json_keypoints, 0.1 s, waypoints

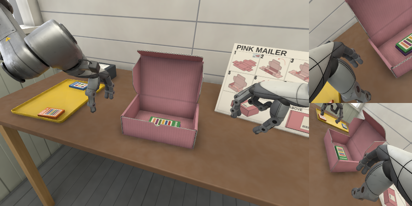R 537 -332 152, 14 22 -97, 52 81 26, 44, tips 14 21 134, 26 81 135, 7 81 136, -11 43 71. L 498 97 121, 1 -1 -100, -99 -11 -1, 72, tips 11 -7 134, 25 -95 135, 7 -95 135, -11 -43 71. Base. Camera 122 -234 411, 79 31 -52, 38 -92 3
{"right": {"points": [520.8, -358.7, 268.0, 520.6, -358.6, 143.7, 554.3, -306.3, 160.4], "thumb": [13.6, 20.5, 134.1], "index": [26.1, 81.3, 135.4], "middle": [6.9, 81.0, 135.6], "ring": [-11.1, 43.2, 71.3]}, "left": {"points": [497.0, 98.2, 241.3, 452.3, 92.2, 121.0, 543.7, 102.6, 121.6], "thumb": [11.4, -6.8, 134.0], "index": [25.3, -95.1, 135.5], "middle": [6.6, -95.0, 135.3], "ring": [-10.7, -43.3, 71.4]}, "base": [0.0, 0.0, 0.000]}

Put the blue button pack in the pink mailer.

{"right": {"points": [520.3, -359.3, 267.5, 520.8, -359.3, 143.2, 554.8, -306.2, 160.4], "thumb": [14.0, 20.7, 133.9], "index": [26.5, 80.7, 135.6], "middle": [6.5, 81.5, 134.8], "ring": [-11.1, 43.2, 71.4]}, "left": {"points": [521.1, 170.2, 236.4, 476.3, 164.6, 116.2, 567.2, 175.5, 116.7], "thumb": [11.8, -7.2, 133.9], "index": [25.1, -95.0, 135.4], "middle": [6.6, -95.2, 135.3], "ring": [-10.7, -43.3, 71.5]}}
